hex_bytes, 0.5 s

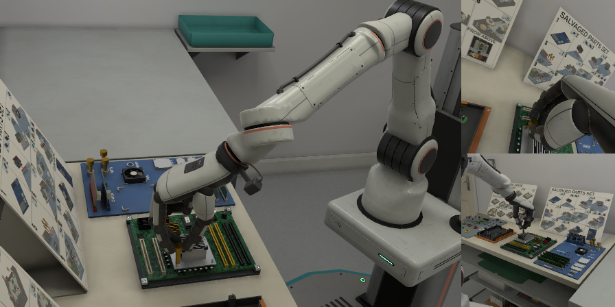R -22 705 880, 0 100 0, -100 0 5, 5, tips 21 53 176, 34 83 179, 9 76 176, -14 57 88, -30 57 79. Base. Camera 791, 5 49 87, 99 -11 0

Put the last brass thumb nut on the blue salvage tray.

7DE8196D0800800800FFF8008008008017F48008008008007F48147B47F28177CB800800800
